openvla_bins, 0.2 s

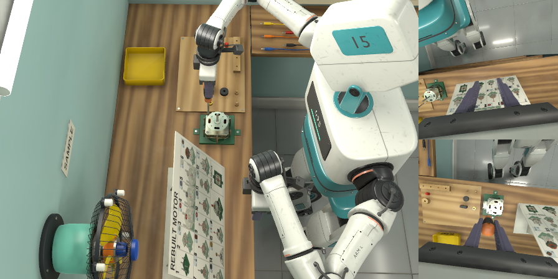R 0 -161 1612, 1 46 89, -7 89 -46, 31. L 127 179 1366, 0 46 89, -2 89 -46, 51. Base. Camera 1578, -1 -46 -89

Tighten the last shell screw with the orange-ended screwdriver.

127 129 128 129 167 202 44 128 128 128 128 128 128 101 128 128 128
